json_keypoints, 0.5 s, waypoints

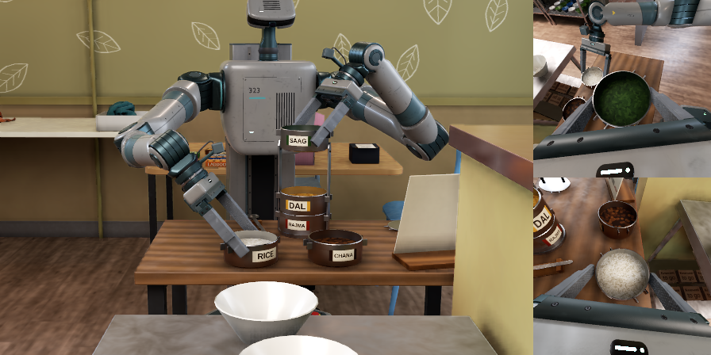R 835 -178 45, 20 62 -75, 95 -31 0, 128. L 635 -10 242, 17 -65 -74, -96 -26 0, 117. Base. Camera 2217 -369 464, -97 16 -20, 17 99 0
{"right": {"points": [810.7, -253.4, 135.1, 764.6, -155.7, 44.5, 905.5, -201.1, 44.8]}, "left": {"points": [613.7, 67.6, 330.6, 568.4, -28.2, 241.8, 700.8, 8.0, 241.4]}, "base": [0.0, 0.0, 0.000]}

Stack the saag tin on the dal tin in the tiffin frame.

{"right": {"points": [813.4, -245.2, 118.3, 767.2, -147.4, 27.7, 908.1, -192.9, 27.8]}, "left": {"points": [613.4, 67.6, 247.3, 574.1, -26.6, 158.5, 694.7, 6.4, 158.2]}, "base": [-0.1, 0.0, 0.000]}
